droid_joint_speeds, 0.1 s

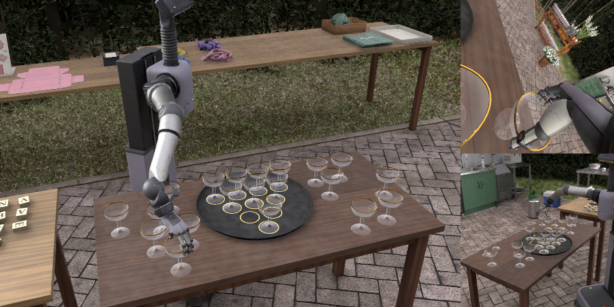R joints 101 44 -46 52 -89 48 92, 417 -642 108, -1 0 -100, 94 -34 -1, 81, tips 14 -12 103, 18 81 106, 3 82 106, -11 80 102. Torso joints 773. Base. Camera 1033 -1608 1055, -36 80 -48, 92 40 -3

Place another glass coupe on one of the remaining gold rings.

[0.51, -0.21, -0.41, 0.37, -0.10, 0.13, 0.03, 0.18, 0.000, 0.000, 0.000, 0.000, 0.000, 0.000, 0.000, 0.000, 0.000, 0.000, 0.000, 0.000, 0.000, 0.000, 0.000, 0.00]
